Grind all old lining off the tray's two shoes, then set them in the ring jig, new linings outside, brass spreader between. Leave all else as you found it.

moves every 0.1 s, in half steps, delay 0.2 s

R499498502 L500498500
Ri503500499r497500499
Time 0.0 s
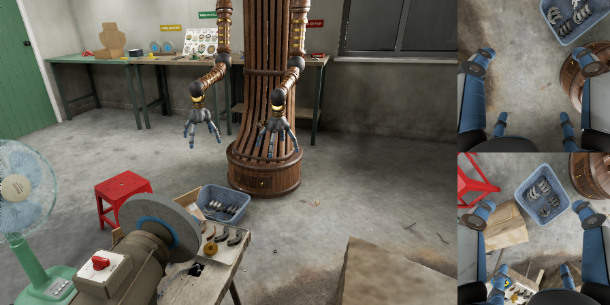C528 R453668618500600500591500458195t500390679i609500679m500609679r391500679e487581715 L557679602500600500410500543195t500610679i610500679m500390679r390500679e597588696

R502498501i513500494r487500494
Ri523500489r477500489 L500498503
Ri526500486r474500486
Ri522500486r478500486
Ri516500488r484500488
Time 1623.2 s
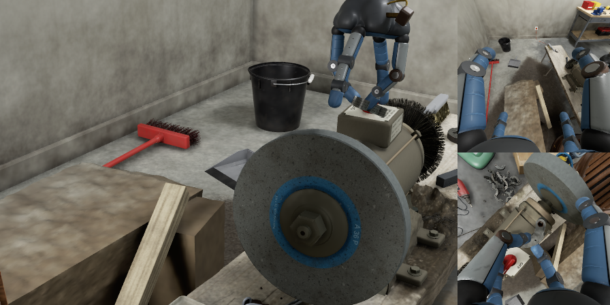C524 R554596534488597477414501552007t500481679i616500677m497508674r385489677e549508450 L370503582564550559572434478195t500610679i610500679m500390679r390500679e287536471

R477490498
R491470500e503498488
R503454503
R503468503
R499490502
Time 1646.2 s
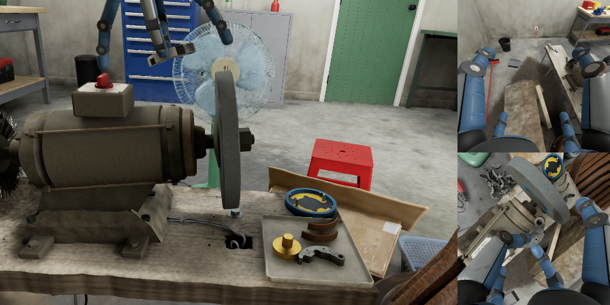C523 R479519410521598502506500400006t500482679i616500677m496508674r384500677e550446469 L521435240416550522480434572195t500610679i610500679m500390679r390500679e659467231

R617504435502502506500t502519488
R609520433508510509500t502519489e547514510
R595542433517522511500t502519489e525514498
R570572439525536512500t502519489e517538465
R544592450529542515500t502519489e516554441
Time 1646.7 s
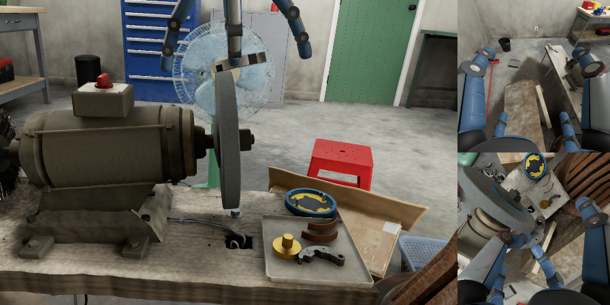C523 R510520393511599505501505400006t500482679i616500677m496508674r384500677e565453470 L521435240416550522480434572195t500610679i610500679m500390679r390500679e659467231

R523592470526536514500t502519488e517544450
R509580496518526512500t502519488e520524475
R493560526509514506500t502519488e517500508
R483542543t502519489
R484530537t502518489
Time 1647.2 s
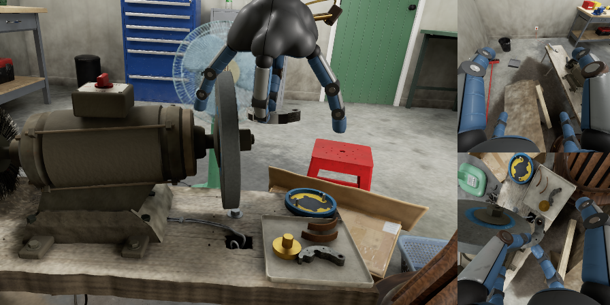C523 R518543387503597523469523408006t500482679i616500677m496508674r384500677e568463458 L521435240416550522480434572195t500610679i610500679m500390679r390500679e659467231

R489520524t502518489
R495508511t502519489
Rt502519489
Rt502519489
Rt502519489
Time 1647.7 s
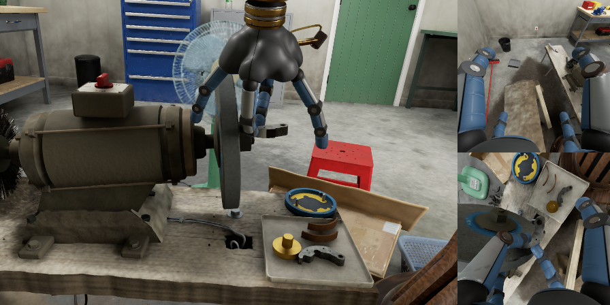C523 R515548395504597523468523408006t500482679i616500677m496508674r384500677e569461461 L521435240416550522480434572195t500610679i610500679m500390679r390500679e659467231

Rt502519489
Rt502519488
Rt502519488
Rt502519488
Rt502519489
